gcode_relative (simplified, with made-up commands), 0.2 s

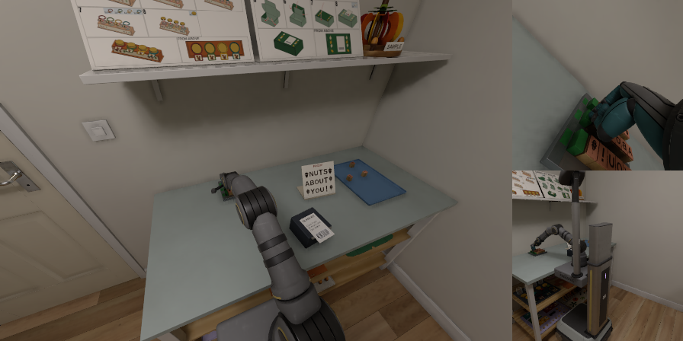R 718 39 43, 25 0 -97, 97 -1 25, 0, tips 18 37 68, 15 39 104, 5 36 63. Base. Camera 16 128 676, 74 -28 -61, -36 -93 0

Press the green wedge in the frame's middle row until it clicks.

G91 G1 X0.3 Y-0.5 Z5.4
M100 (index) 0.5 -0.7 -1.0
